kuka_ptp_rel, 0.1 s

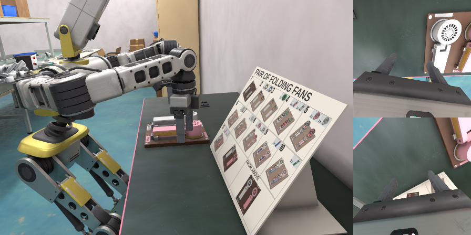R joints 98 32 -87 84 -84 98 53, 498 -148 852, 0 0 -100, 0 100 0, 80. L joints 106 57 -91 125 104 -95 74, 346 202 852, 0 0 -100, 10 -99 0, 80. Torso joints 229. Base. Camera 707 -847 1155, -30 89 -33, 95 30 -5

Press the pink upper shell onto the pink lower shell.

L: PTP_REL {A1 -0.22, A2 4.24, A3 0.42, A4 0.69, A5 -0.60, A6 -1.05, A7 -4.92}
